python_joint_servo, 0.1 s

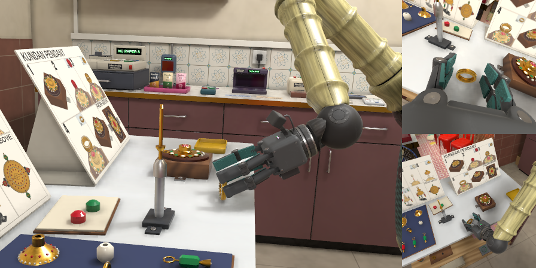R joints 133 2 60 129 -129 -78 -46, 609 166 898, 89 9 -44, 10 -100 0, 63. Torso joints 434. Camera 642 962 1152, 2 -98 -21, -100 -3 4
arm.servo_j([2.324, 0.030, 1.052, 2.256, -2.249, -1.362, -0.808])
arm.gripper.move(0.063)
torso.move(0.434)

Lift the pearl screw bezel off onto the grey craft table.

arm.servo_j([2.321, 0.089, 1.090, 2.214, -2.100, -1.242, -0.951])
torso.move(0.436)
